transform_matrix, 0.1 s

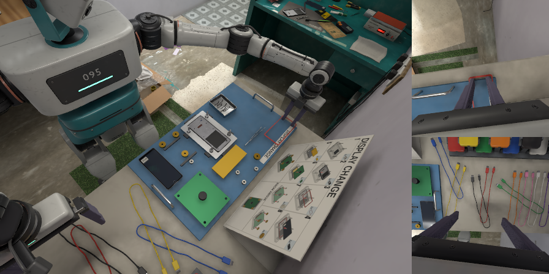R 459 -242 1058, 0 0 -100, 0 -100 0, 128. L 523 580 882, 0 0 -100, 99 11 0, 33. Base. Camera 661 -81 1598, -35 39 -85, 65 76 8
right matrix: 1.000 0.000 0.001 0.459 0.000 -1.000 0.001 -0.242 0.001 -0.001 -1.000 1.058; gripper: 0.128
left matrix: -0.114 0.993 0.002 0.523 0.993 0.114 -0.003 0.580 -0.004 0.002 -1.000 0.882; gripper: 0.033
base: 0.000 0.000 0.000

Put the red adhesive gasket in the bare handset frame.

right matrix: 1.000 0.000 0.000 0.460 0.000 -1.000 0.001 -0.241 0.000 -0.001 -1.000 1.059
left matrix: -0.132 0.991 0.002 0.519 0.991 0.132 0.001 0.593 0.001 0.002 -1.000 0.880
